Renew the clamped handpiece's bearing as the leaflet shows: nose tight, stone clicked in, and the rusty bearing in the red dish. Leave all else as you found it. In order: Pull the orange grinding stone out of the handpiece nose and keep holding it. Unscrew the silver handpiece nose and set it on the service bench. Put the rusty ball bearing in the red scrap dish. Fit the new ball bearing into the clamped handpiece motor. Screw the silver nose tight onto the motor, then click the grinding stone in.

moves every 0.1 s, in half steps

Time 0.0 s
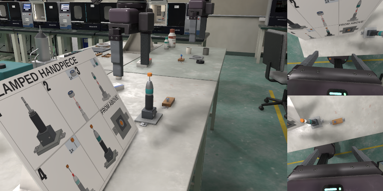C520 R548531475500600500547500588110e623446471 L494536388500600500546500589110e513453317

R502498498 L502498496
B503500496
L502500498 B509500484
B518500469
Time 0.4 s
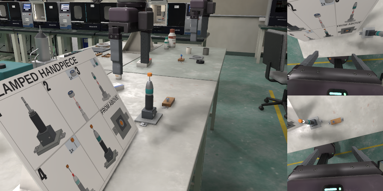C520 R550530478500600500550500587110e623446471 L493536393500600500549500587110e510453319

R498502502 B526499454
B533498443
B537498436
B540497432
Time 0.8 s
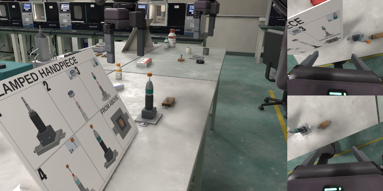C520 R560531497500600500564500576110e630446476 L488537424501600500564500577110e494453346

B539497432
B537498436
L504496494 B532498443
B526498453
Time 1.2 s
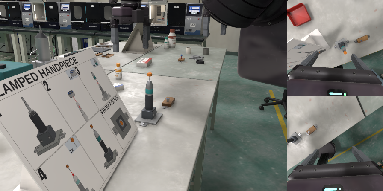C520 R575531514500600500578500563110e641446480 L491536456500600500578500563110e481453379

B519499467
B511500482
hold
hold
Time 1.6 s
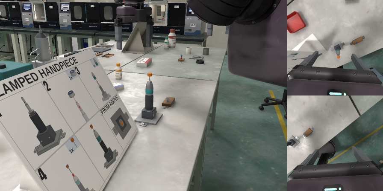C520 R580531518500600499581500559110e645446481 L493536464500600499581500559110e478453391

hold
hold
hold
hold
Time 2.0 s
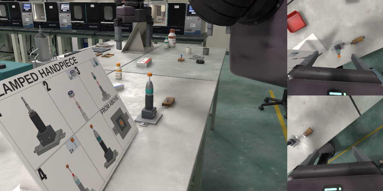C520 R579531517500600500581500559110e645446481 L492536463500600500580500559110e478453390

hold
hold
R500496494
hold
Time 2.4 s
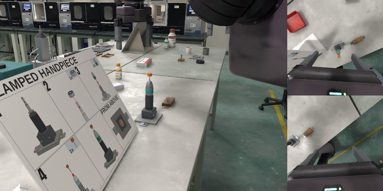C520 R579531517500600500581500559110e645446481 L492536463500600500580500559110e478453391

R508496499500502502460 L492502497500504500460
R528490504502506506460 L474508496500512500460
R552482506501512512460e561514482 L452514492500516500460
R570480497501518520500e591516461 L428518491500520500500
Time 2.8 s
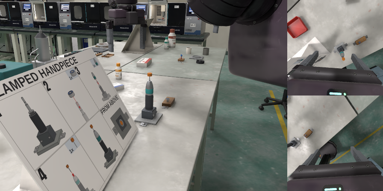C520 R587528519493600500584506553095e653448479 L484539463501600499586500551109e477453389

R571486485498518526460e602530451 L415522488500522500500
R552498474494514530460e597552459 L407526487502522502460
R523510466492508533467e580572474 L405526489502522502460
R495516460490502533500e569598491 L406526491500522500473
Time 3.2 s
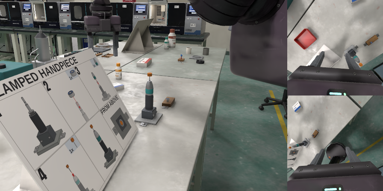C520 R597528514472596498585526545070e676460469 L467543461500600500593500538070e474456388

R473516456490496531500e545612509 L418524492500520500500
R461512457490492527500e523600516 L442516492500516502500
R457508457490492523500e511592519 L462510493500518502500
R448504450490488523500e499572518 L480504495500546502500e497510508
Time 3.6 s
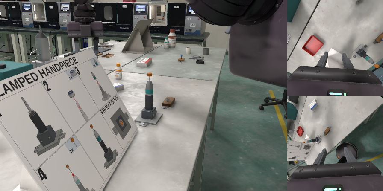C520 R587532504450586487573550546050e683485472 L452548460500600499598500519046e473458389

R432502441490482527500e493550516 L494500496502582500500e496510504
R425500434490478525500e476572530 L498500496500600500500
R421496430492474523500e456590547 L500498496500606500500e502504506
R419494430495472520500e442576554 L502498498500606500500
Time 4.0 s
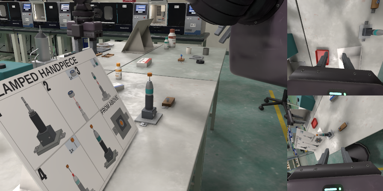C520 R570532490439574471553565554040e679499478 L452548459500600500584500446046e473459389

R417490428495470516500e434554553 L500502496500606500500e500504506
R421490426497468510500e424534555 L500498498500606500500e498508506
R428492422500468506500e418518554 L498500496500606500500e498508506
R434498423502468500500e412502554 L498498496500606500500e502504506
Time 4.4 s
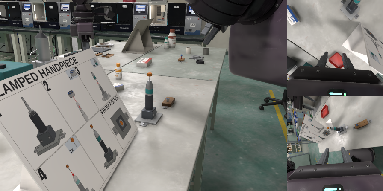C520 R552530474444569455535569563040e663507490 L452548460500600500518500402046e473459388

R439506425506468496500e404486551 L500498496500606500500e502504506
R451514436511468491500e402472545 L502498496500606500500
R462522447515472485500e403464537 L502498496500604500500e501502508
R475530464519478481500e410460527 L502498498500604500500e499508508
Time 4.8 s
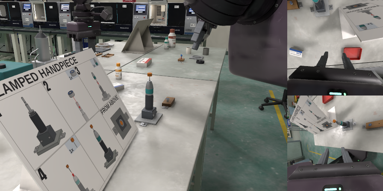C520 R542535461462578451524560576040e642502499 L452548459500600500441500419046e473459388

R483534483522482480500e418458518 L502500496500606500500e501506508
R494534502524488478500e429454511 L502498498500606500500e501504508
R501534516528492478500e439452506 L502498498500606500500
R506530531530496480500e450444500 L502498498500606500500e501504508
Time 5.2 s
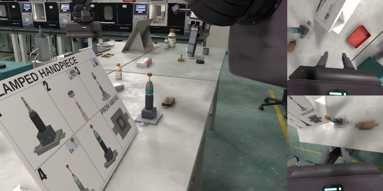C520 R540543463480592465526539588040e626492502 L452548459500600500401500488046e473459388

R511526543530498480500e460438495 L502498496500606500500
R514518555530502480500e467430490 L502500496500606500500e501504508
R519512564530504480500e473430486 L502498498500606500500e499508510
R523504570531506482500e477432482 L502498498500604500500
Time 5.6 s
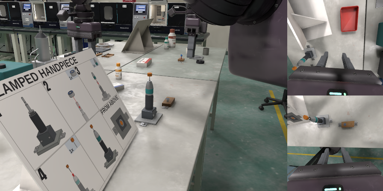C520 R543547476494599487531514594040e620477500 L452548459500600500423500564046e473459388

R521496572531506484500e480434478 L502498498500604500500e503504510
R495494536521504490500e464440475 L504498498500606500500
R461496483508502497500e442450472 L502500498500604500500
R434498449e422454464 L500498498500570502500
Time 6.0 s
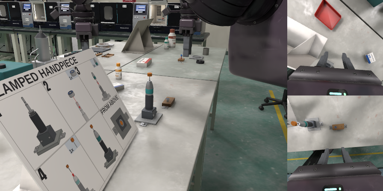C520 R541546481500600500534500594040e612463494 L452548460500600500482500598046e474457389

R418498438e411452451 L500498496500526500500
R415498436e406462445
R415500436e408484449
R415500436e411504451
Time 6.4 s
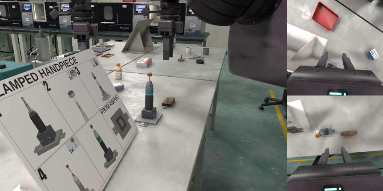C520 R519546466501600500534500594040e592455483 L451548459501600500494500600046e475456389

R418502438e415514450
R434514447
R453530462
R477526480
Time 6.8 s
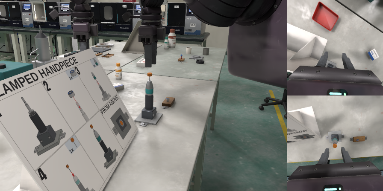C520 R505551455501600500534500594040e577459474 L451548459501600500494500600046e475456389

R494508494
hold
hold
hold
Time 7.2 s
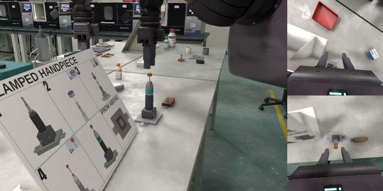C520 R505551455500600500534500594040e576460473 L452548459500600500494500600046e475456389

R504500498
hold
L506498496
R504498500
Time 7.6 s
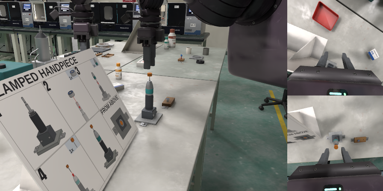C520 R505551455500600500534500594040e576460473 L452548459501600500494500600046e475456389

L504496498
hold
hold
R504514502500500500490
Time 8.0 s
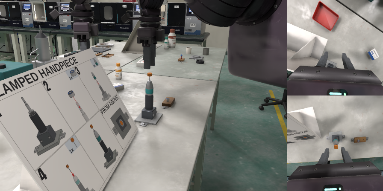C520 R505551455500600500534500594040e576460473 L452548459501600500494500600046e475456388

R504530504
R504536502
R504534500
R504520500
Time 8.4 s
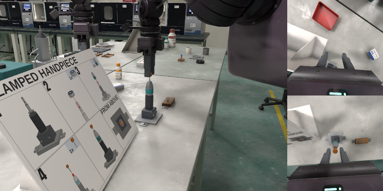C520 R505558456500600500534500594030e574464475 L452548459501600500494500600046e475456388

hold
hold
R504498498500500500470
hold
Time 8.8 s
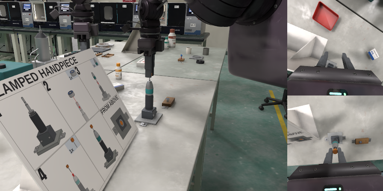C520 R505559456500600500534500594015e574465475 L452548459501600500494500600046e475456388

hold
hold
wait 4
R506498498
hold
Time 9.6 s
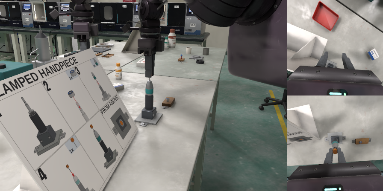C520 R505559456500600500534500594015e574465475 L452548459501600500494500600046e475456388

hold
hold
R506490498 L504498498500502502500
R506482498
R504478498
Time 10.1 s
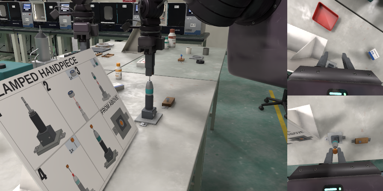C520 R506557456500600500534500594015e575464475 L452548459500600500495500600046e475456388

R504480498e501486492
R502478500
R506474500 L506498498
R521462508 L524498498500506500500
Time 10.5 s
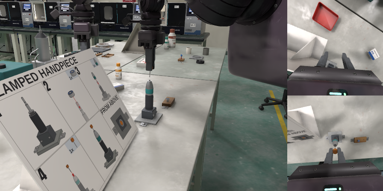C520 R506553456501600500534500594015e576460474 L452548459500600500495500600046e475456388

R541450519 L548496496500512500500
R570460531 L577494496500516500500
R593478541 L597494493500516500500
R603494546e587490545 L607496492500516500500
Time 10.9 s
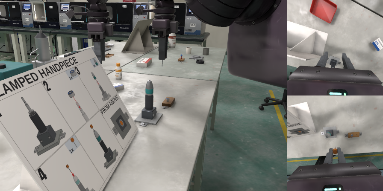C520 R520545463500600500534500594015e590456482 L467547458500600500506500600046e475453386

R601500548e589492539 L609496492500518500500
R599504543e590500535 L607500492500518500500
R599506543e592504529 L605502492500518500500
R599506545e595508523 L603512490500518498500
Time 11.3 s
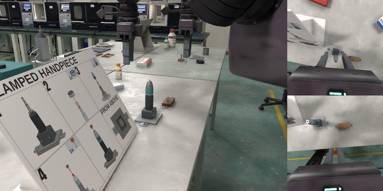C520 R542546473500600500534500594015e612455490 L490548457499600500519500598046e478451387

R599504545e597510515 L595520491500516498500
R599504545e598514509 L567530495500514500500
R597504545e598520503 L534534497500514500500
R595504543e597522495 L512522497
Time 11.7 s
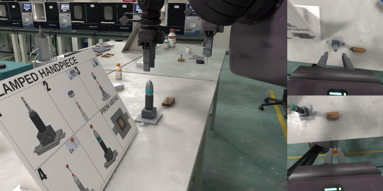C520 R564547484500600499534501594015e635458492 L505554456499600500531500595046e479452392

R589504539 L502508496500502498500
R572502529
R549502520
R525500510
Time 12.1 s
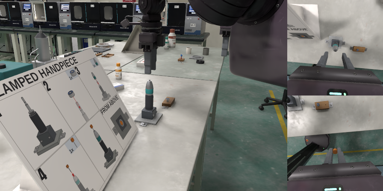C520 R579548491500600499534501594015e652464490 L506555456500600500532500595046e479453392

hold
hold
hold
hold
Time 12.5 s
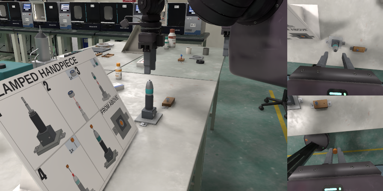C520 R580548492501600499534500594015e653464490 L506555456500600500532500595046e479453392

hold
hold
R498498498
hold
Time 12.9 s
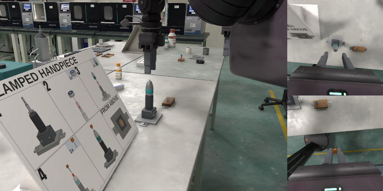C520 R581548492500600499534500594015e653464490 L506555456500600500532500595046e479453392

R498498496
hold
hold
L500520498500510500492
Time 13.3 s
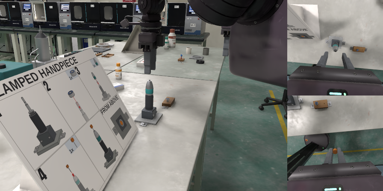C520 R580548492500600499534500594015e652464490 L506555456500600500533500594046e479453392

L498544498500520500500
L498566500500524500500
L498576500500526500500
L500564498500524500500
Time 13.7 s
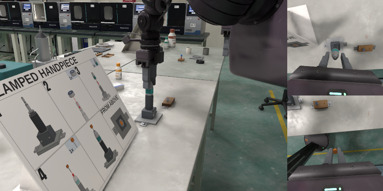C520 R580548492500600499534500594015e652464490 L505570456500600499550501587038e479459398

L500542496502522500500
L500520496
hold
L500498496500500500500
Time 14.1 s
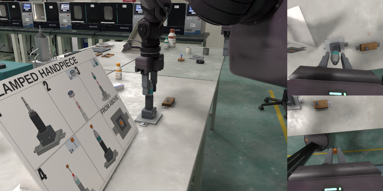C520 R580548492500600500534500594015e652464490 L506574456500600500556500583038e478461400

L500500496500500500462
hold
hold
hold
hold
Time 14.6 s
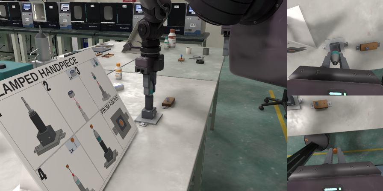C520 R580548492500600499534500594015e652464490 L506575456500600500556500583025e478461400

hold
L500498498500494500500
L500498498500454500500
L500498498500412500500
